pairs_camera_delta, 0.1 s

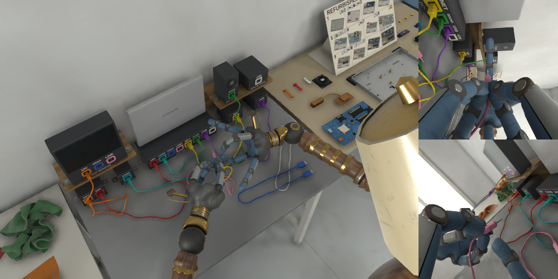R 40 50 1254, -94 26 -23, -3 60 80, 22, tips 0 -20 163, 146 0 157, 0 21 163, -146 0 157. L 15 82 1234, 23 -77 59, -68 -56 -47, 4, tips 0 11 178, 9 0 178, 2 -13 178, -12 2 178. Base. Camera 1184, -5 -60 -80

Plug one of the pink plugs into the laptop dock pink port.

R: position x=+32 y=-15 z=+8 rotation rx=+1.1 ry=+4.9 rz=+0.7 grip=-1 thumb thumb_x=+0 thumb_y=+0 thumb_z=+0 index index_x=+0 index_y=+0 index_z=+0 middle middle_x=+0 middle_y=+0 middle_z=-1 ring ring_x=+0 ring_y=+0 ring_z=+0 | L: position x=-10 y=+2 z=+8 rotation rx=-3.2 ry=-7.4 rz=+2.7 grip=-1 thumb thumb_x=+0 thumb_y=+1 thumb_z=+1 index index_x=+3 index_y=+0 index_z=+1 middle middle_x=-2 middle_y=+1 middle_z=+1 ring ring_x=+0 ring_y=-2 ring_z=+1 | base forward=+0 left=+0 turn_left=+0.0
